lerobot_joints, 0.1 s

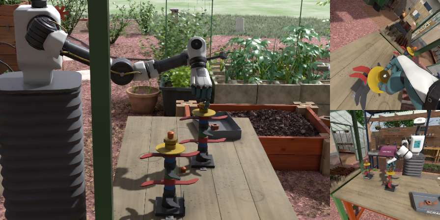R joints 59 2 49 -37 -103 78, 609 -360 236, 0 0 -100, -1 -100 0, 23, tips 15 21 124, 16 73 125, 7 45 63, -11 43 56, -22 42 51. Torso joints 448. Base. Camera 194 -2081 788, 15 94 -31, 99 -15 1
{"j1.pos": 58.7, "j2.pos": 2.4, "j3.pos": 48.9, "j4.pos": -36.9, "j5.pos": -103.4, "j6.pos": 78.5, "grip.pos": 24, "thumb_x.pos": 15.0, "thumb_y.pos": 21.1, "thumb_z.pos": 124.3, "index_x.pos": 15.7, "index_y.pos": 72.5, "index_z.pos": 125.4, "middle_x.pos": 6.7, "middle_y.pos": 45.2, "middle_z.pos": 62.7, "ring_x.pos": -10.5, "ring_y.pos": 42.6, "ring_z.pos": 56.0, "little_x.pos": -22.1, "little_y.pos": 41.5, "little_z.pos": 51.3, "t1.pos": 448.4, "forward.pos": 0.0, "left.pos": 0.0, "turn_left.pos": 0.0}

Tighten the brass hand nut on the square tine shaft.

{"j1.pos": 56.3, "j2.pos": 2.6, "j3.pos": 54.0, "j4.pos": -36.0, "j5.pos": -101.8, "j6.pos": 72.0, "grip.pos": 30, "thumb_x.pos": 15.1, "thumb_y.pos": 16.1, "thumb_z.pos": 124.3, "index_x.pos": 16.1, "index_y.pos": 77.0, "index_z.pos": 125.4, "middle_x.pos": 6.7, "middle_y.pos": 44.8, "middle_z.pos": 64.2, "ring_x.pos": -10.6, "ring_y.pos": 42.3, "ring_z.pos": 56.8, "little_x.pos": -21.4, "little_y.pos": 40.7, "little_z.pos": 52.0, "t1.pos": 448.4, "forward.pos": 0.0, "left.pos": 0.0, "turn_left.pos": 0.0}
